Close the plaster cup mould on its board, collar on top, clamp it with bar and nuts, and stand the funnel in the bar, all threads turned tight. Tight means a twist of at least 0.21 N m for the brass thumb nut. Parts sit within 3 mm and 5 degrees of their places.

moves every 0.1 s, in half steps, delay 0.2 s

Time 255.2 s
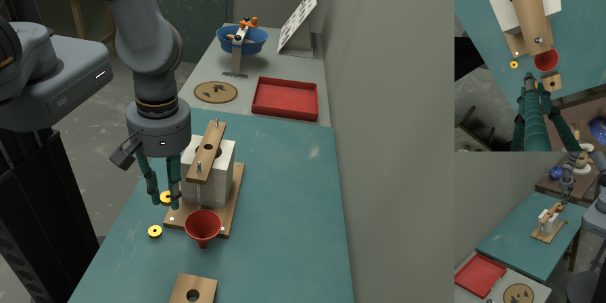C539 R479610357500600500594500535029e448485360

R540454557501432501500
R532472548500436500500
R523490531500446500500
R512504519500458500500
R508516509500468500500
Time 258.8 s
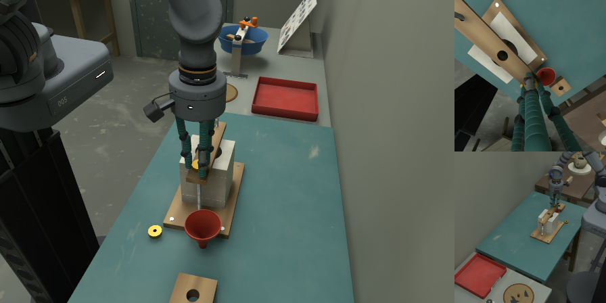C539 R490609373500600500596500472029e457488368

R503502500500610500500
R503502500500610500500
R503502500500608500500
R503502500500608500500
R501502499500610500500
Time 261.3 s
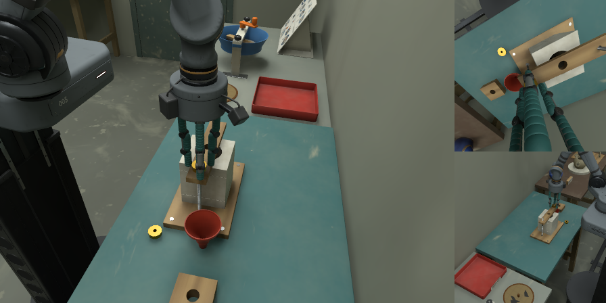C539 R490610373500600500490500600040e461485370

R501500501500454500500
R500500500500412500500
R499500499500392500500
R500500500500390500500
R500500500500390500500
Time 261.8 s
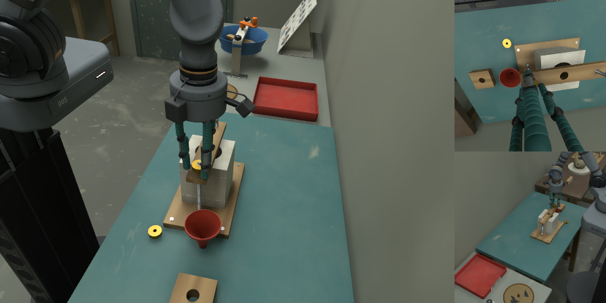C539 R490610373500600500448500586040e461485370

R500500500500388500500
R500500500500388500500
R500500500500390500500
R500500500500390500500
R500500500500388500500
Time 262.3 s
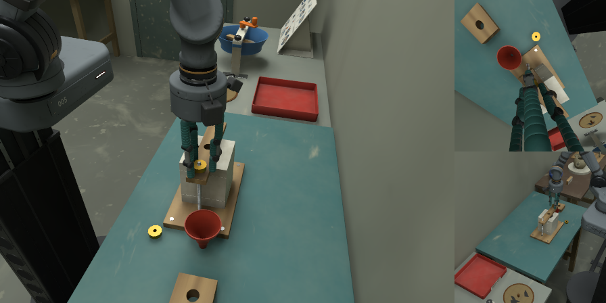C539 R490610373500600500401500488040e460486370

R500500500500388500500
R500500500500390500500
R500502500500390500500
R500502500500390500500
R500500500500390500500
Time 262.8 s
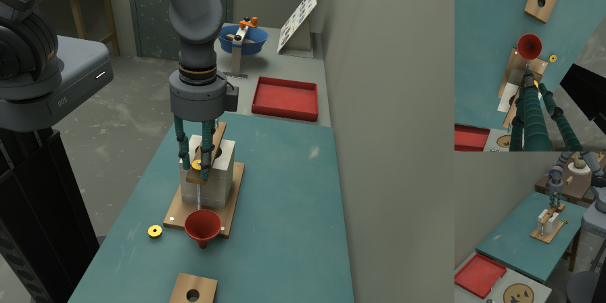C539 R490610373500600500452500412040e460486370

R500500500500388500500
R500500500500388500500
R500500500499388501500
R500500500499390501500e494506497
R500500500500390500500
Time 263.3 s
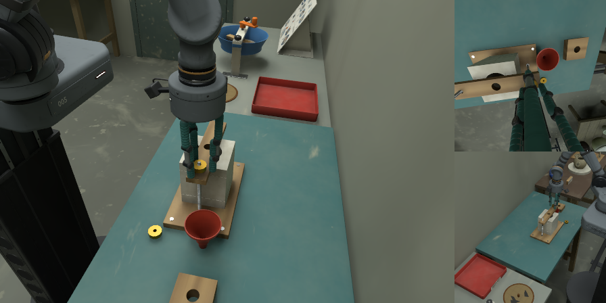C539 R490610373500600500552500414040e459486369

R500500500500390500500
R500500500500388500500
R501500501500388500500
R500500500500390500500
R499500499500390500500
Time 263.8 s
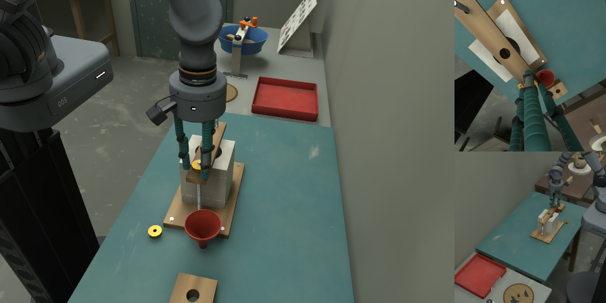C539 R490610373500600500600500502040e458487369

R499500499500388500500
R500500500499388499500
R500500500499396499480
R499498501499432501500
R499498501500470500500
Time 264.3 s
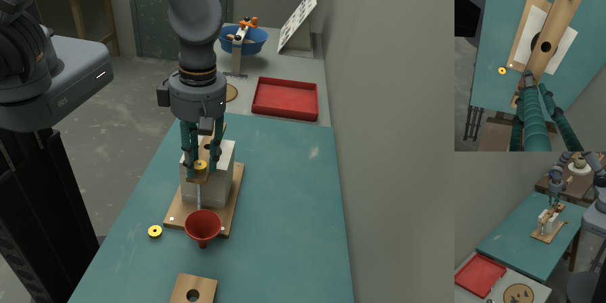C539 R490610373500600500549500587040e458487369

R500498503500492500500
hold
hold
hold
hold
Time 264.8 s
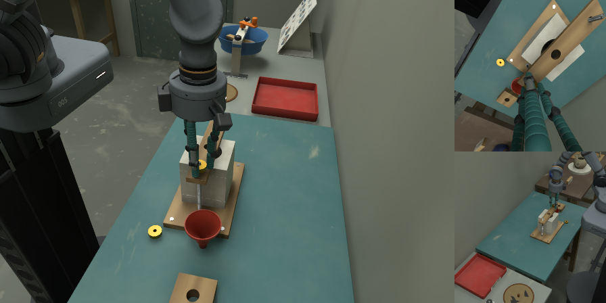C539 R490610373500600500528500596030e458487369

R499500501500546500500
R499500501500592500500
R499500501500610500500
R499500501500614500500
R499500501500614500500
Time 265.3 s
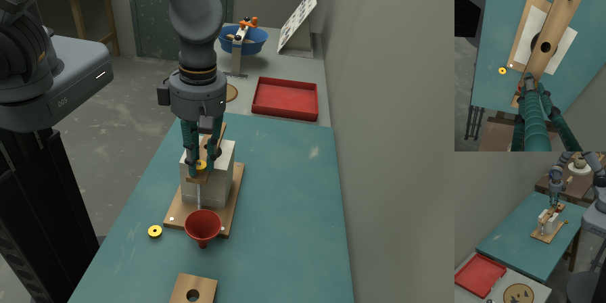C539 R490610373500600500573500568029e458487369

R499500501500612500500e496502499
R499500501500612500500
R499500501501612499500
R499498501500612500500
R499498501500614500500
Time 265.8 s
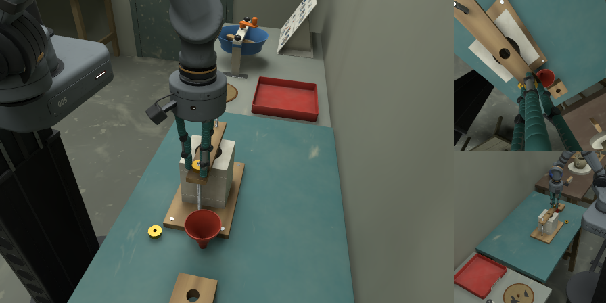C539 R490610373500600500598500480029e458487369

R499498501501614499500
R500498503501612499500
R500498503501610499500
R500498503501612499500
R500498503501612499500
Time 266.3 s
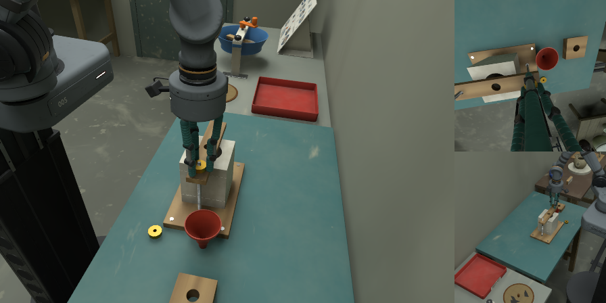C539 R490610373500600500531500405029e459486369

R500498503501612499500
R500498503501612499500
R501498501501612499500
R501498501501612499500
R501498501501612499500e497502497
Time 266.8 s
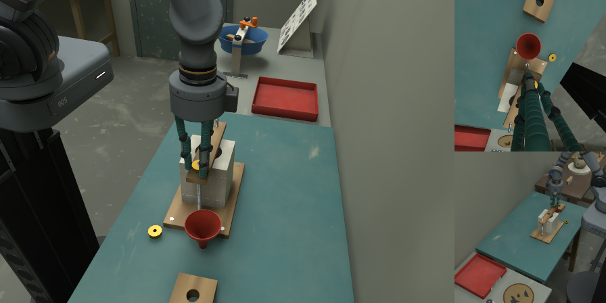C539 R490610373499600500433500425029e460486370

R501498501501610499500
R501498501500610500500
R501498501500612500500
R501498501500612500500
R500498500500612500500
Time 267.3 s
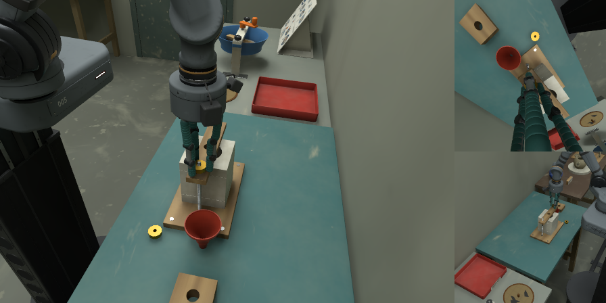C539 R490610373500600500405500530029e461485370

R500498500500610500500
R500498500500610500500
R500498500500604500511
R500498500500570500500
R500498500500530500500
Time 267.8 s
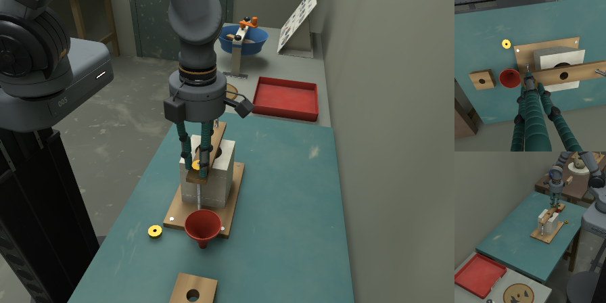C539 R490610374500600500468500595029e462485371

R500500500500508500500
R500500500
hold
hold
R500500500500452500500
R500500500500406500500
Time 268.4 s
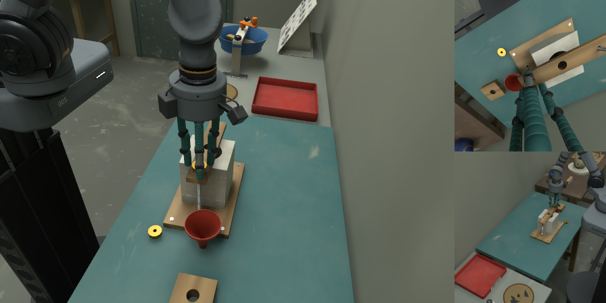C539 R490610373500600500490500600040e462484371

R500500500500390500500
R500500500500390500500
R500500500500390500500e490506493
R500500500500388500500
R499500499500388500500
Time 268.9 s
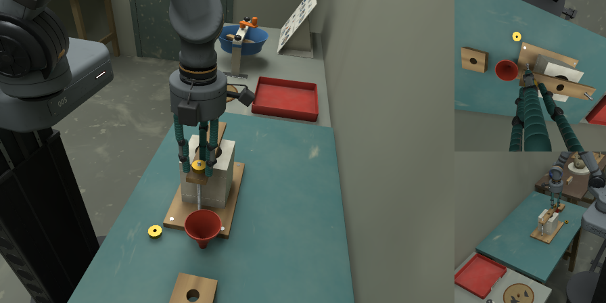C539 R490610374500600500418499557040e461485371

R500500500501390499500
R500500500500390500500
R500500500500388500500
R500500500500388500500
R500500500500390500500
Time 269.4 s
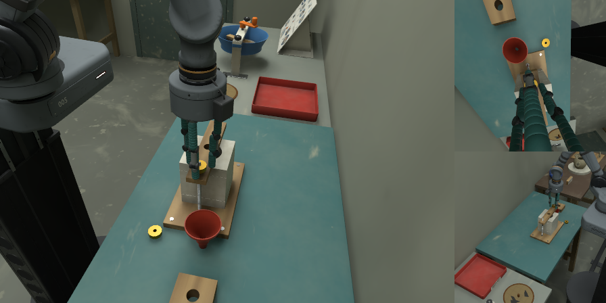C539 R490610373500600500414500448040e460486370

R500500500500390500500
R500500500500388500500
R500500500500388500500
R500500500500390500500
R500500500500390500500
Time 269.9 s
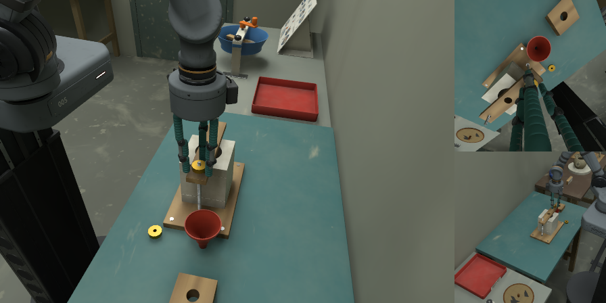C539 R490610373500600500492500400040e459486370

R500500500500388500500
R500500500500388500500
R500500500500390500500
R500500500500390500500
R500500500499388499500
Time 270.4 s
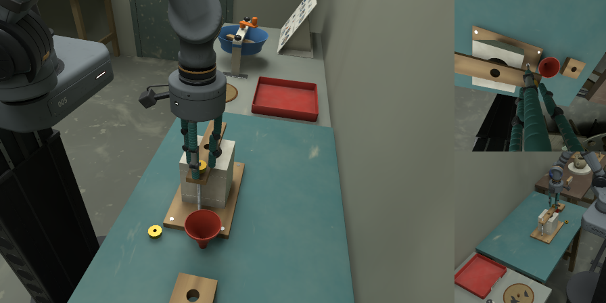C539 R490610374500600501582500443040e459486369

R500500500499388499500
R500500500499390501500
R500500500499390501500
R500500500500388500500
R500500500500388500500
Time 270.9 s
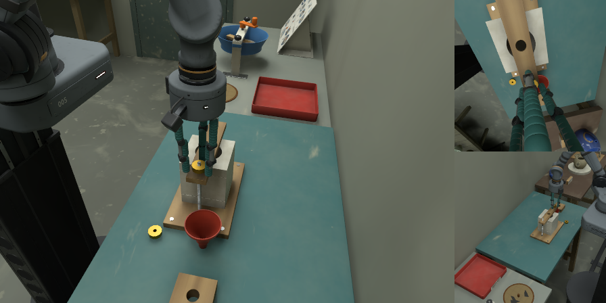C539 R490610374500600500586500551040e459487369

R500500500500396500480
R500502500500432500500
R500502500500472500500
R500502500500492500500
hold
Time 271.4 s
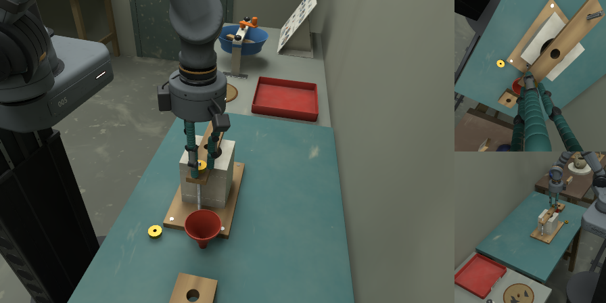C539 R490610373499600500529500596030e459487369

hold
R500500500500548500500e493504496
R500500500500594500500
R500500500501610499500
R500500500500610500500
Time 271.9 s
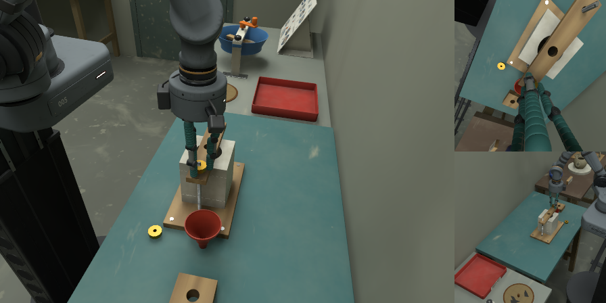C539 R490610373500600500550500586029e458487369

R500500500500612500500
R500500500500612500500
R500500500500610500500
R500500500500610500500
R500500500500612500500
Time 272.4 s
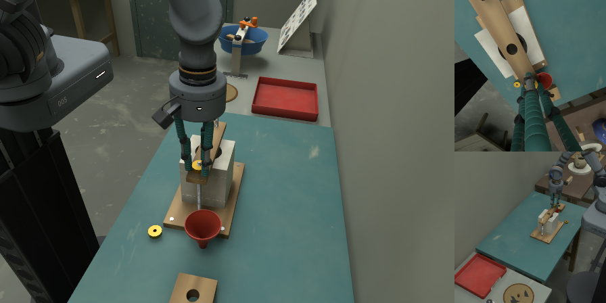C539 R490610373500600500600500500029e458487369

R499500499500612500500
R497500500500612500500
R497500500500612500500
R497500500500610500500
R497500500500610500500
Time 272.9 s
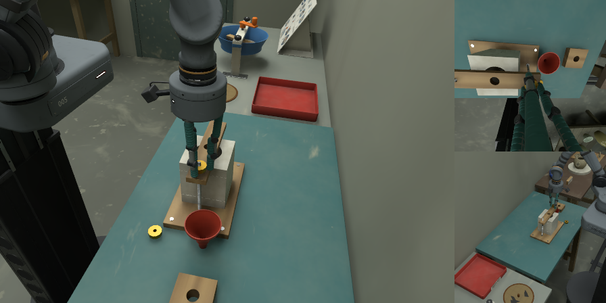C539 R490610373500600500550500413029e459487369

R497500500500612500500
R499500501501612499500
R499500501501612499500e494502497
R499500501501612499500
R499500501501610499500
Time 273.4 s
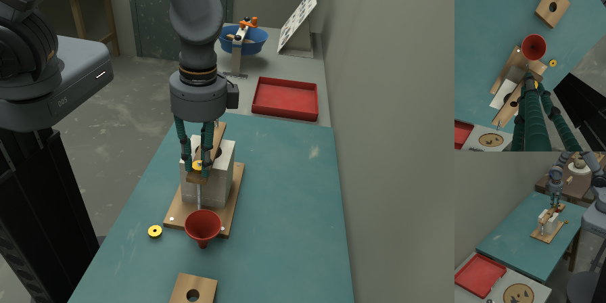C539 R490610373500600500450500413029e460486370

R499500501500610500500
R499498501500612500500
R499498501500612500500
R499498501501610499500
R500498503501612499500
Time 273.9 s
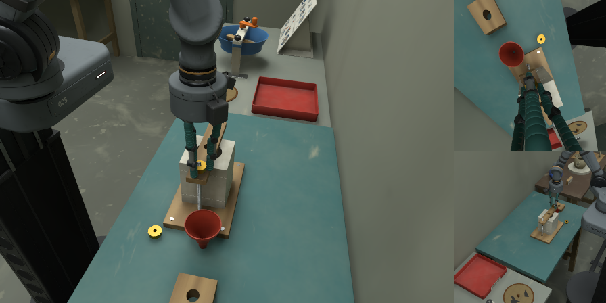C539 R490610373500600500400500510029e460486370

R500498503500612500500
R500498503500610500500
R501498501501612499500
R501498501501604499511
R501498501501568499500
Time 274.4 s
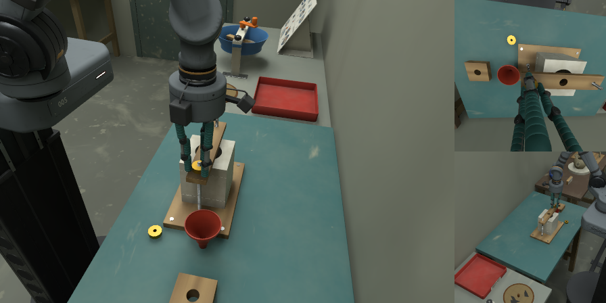C539 R490610373500600500450500586029e461485371

R501498501500530500500
hold
hold
hold
hold
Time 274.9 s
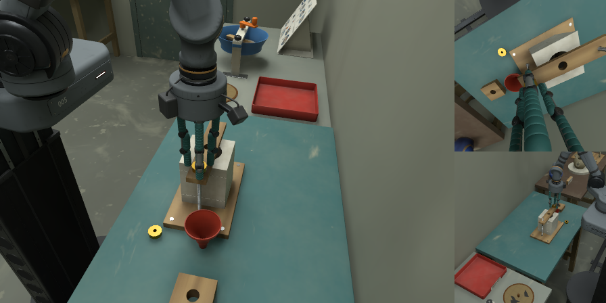C539 R490610374500600500490500600040e462485371

hold
R500500500500454500500
R500500500500408500500
R499500499500390500500
R499500499500388500500
R500500500500388500500
R500500500500388500500
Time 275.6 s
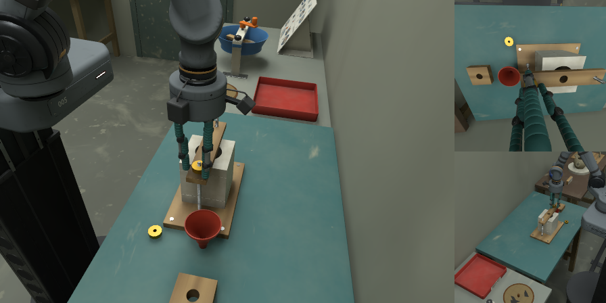C539 R490610373500600500432500573040e461485371

R500500500500390500500
R500500500500390500500
R500500500500390500500
R500500500500388500500
R500500500500388500500e494506495
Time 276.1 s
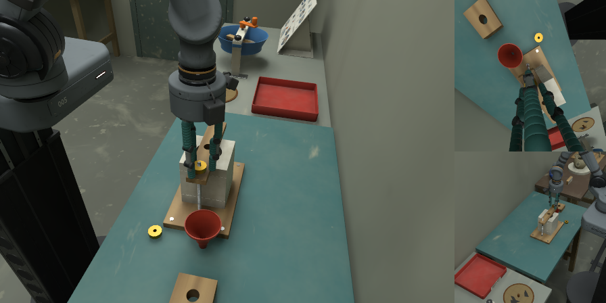C539 R490610373500600500403500478040e461485370

R500500500500390500500
R500500500500390500500
R500500500500390500500
R501500501500388500500
R500500500500388500500
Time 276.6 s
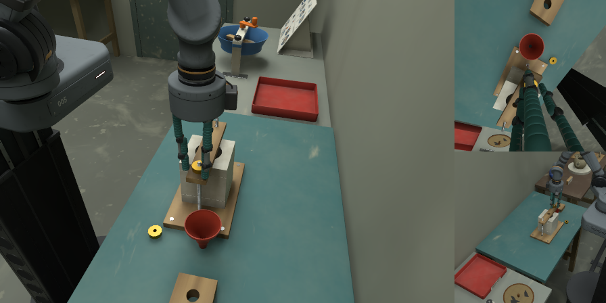C539 R490610373500600500461500408040e460486370

R499500499499390501500
R500500500499390501500
R501500501500388500500
R500500500500388500500
R500500500500388500500
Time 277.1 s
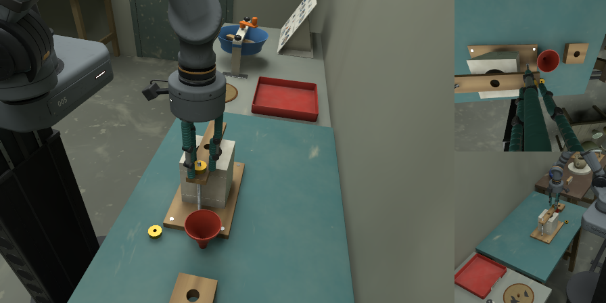C539 R490610373500600500568500427040e459486369

R500500500500388500500
R500500500500390500500
R500500500500390500500
R500500500499390499500
R500500500499390499500e493504499
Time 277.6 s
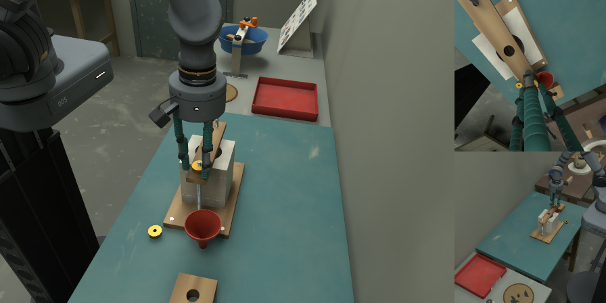C539 R490610374500600501597500522040e459487369

R500500500500388500500
R500500500500396500480
R500502500500432500500
R500502500500470500500
R499502499500492500500
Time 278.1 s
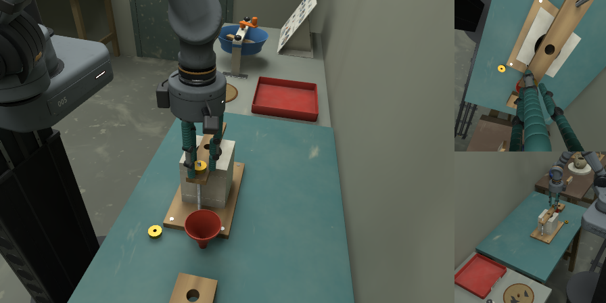C539 R490610373500600501541499591039e458487369

hold
hold
R497502500500548500500
R497502500500594500500
R497502500500610500500
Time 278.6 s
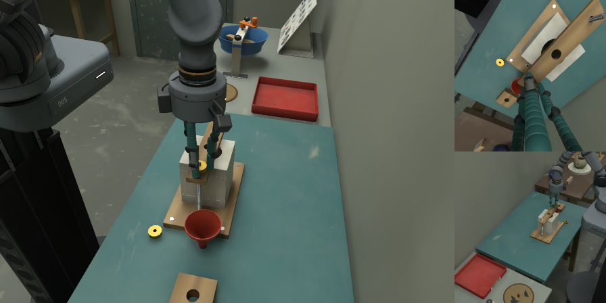C539 R490610373500600500532500595029e458487369

R497502500501612501500
R499502501501614501500
R499502501501614501500
R499502501501614501500
R499500501501614501500e497502497
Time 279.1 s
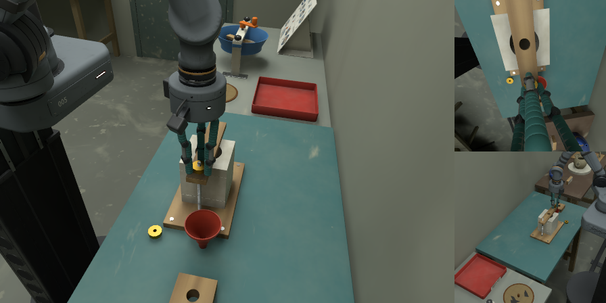C539 R490610373500600500598500522029e459487369

R499500501503614500500
R499500501503612500500
R499500501503612500500
R499500501501612499500
R500500500501612499500
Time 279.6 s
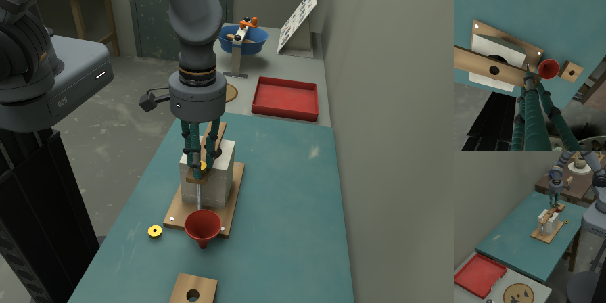C539 R490610373500600500567500426029e459487369

R500500500501610499500
R500500500501610499500
R500500500501612499500
R500500500501612499500
R500500500501610499500
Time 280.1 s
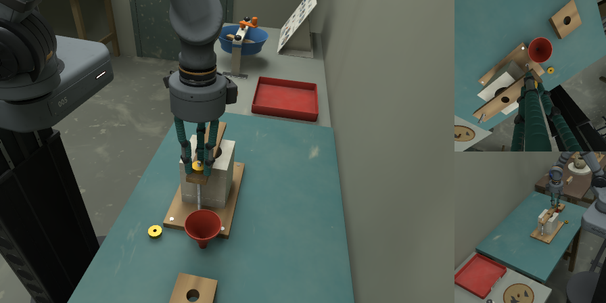C539 R490610373499600500469499405029e460486370

R500500500501612499500e497500497
R500500500501612499500
R500500500500610500500
R501500499500610500500
R500500497500612500500
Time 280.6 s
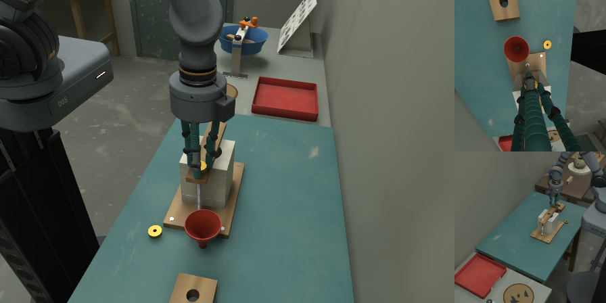C539 R490610374500600500402500479029e461486370

R499500499500612500500
R499500499500610500500
R499500499500612500500
R499500499500612500500
R499500499500604500514e499500499
